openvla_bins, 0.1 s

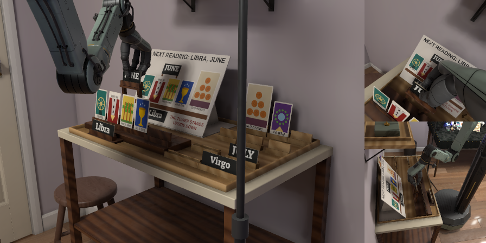R -184 -175 1484, -16 93 32, 62 -16 77, 0, tips 20 46 148, 27 64 150, 5 63 148, -17 59 145. Base. Camera 1272, -3 -96 -27

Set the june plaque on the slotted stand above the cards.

128 130 128 128 128 128 0 128 128 128 128 128 128 128 128 128 128 128 128 128 128 128
